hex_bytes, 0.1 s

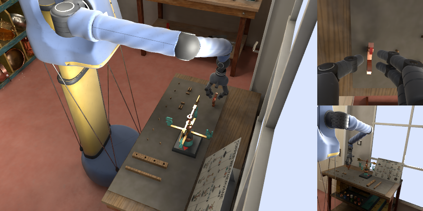R 317 1306 1351, -6 100 2, -92 -6 39, 28, tips 0 -26 176, 15 24 178, -15 25 178. Base. Camera 1413, -2 72 70, 100 3 0

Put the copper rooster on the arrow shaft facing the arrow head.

7FC7FA86F800800800D12800800800800800800800800800800800800
